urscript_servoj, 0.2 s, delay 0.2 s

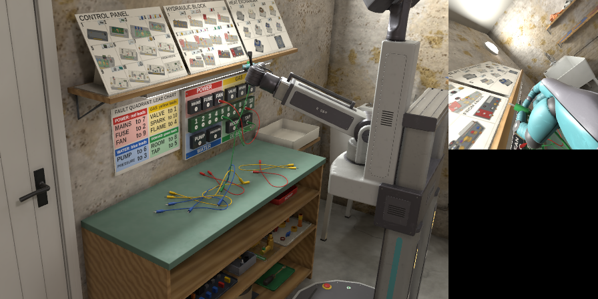R joints -20 111 22 -82 -84 154, 624 -26 563, 90 -41 -11, -42 -91 -1, 0, tips 19 35 105, 19 58 104, 7 33 70, -7 29 65, -17 31 57. Torso joints 688. Base. Camera -435 1900 1027, 48 -79 -37, -85 -53 2
servoj([-0.3440, 1.9447, 0.022, -1.4282, -1.4682, 2.6899])
rq_move(255)
set_thumb([0.019, 0.035, 0.105])
set_index([0.019, 0.058, 0.104])
set_middle([0.007, 0.033, 0.070])
set_ring([-0.007, 0.029, 0.065])
set_little([-0.017, 0.031, 0.057])
set_torso([0.688])
set_base([0.000, 0.000, 0.0000])

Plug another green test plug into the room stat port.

servoj([-0.2016, 1.8660, 0.011, -1.2220, -1.3651, 2.5965])
set_thumb([0.019, 0.040, 0.101])
set_index([0.020, 0.051, 0.100])
set_middle([0.007, 0.032, 0.071])
set_ring([-0.008, 0.029, 0.064])
set_little([-0.016, 0.031, 0.058])
set_base([0.000, 0.000, 0.0003])
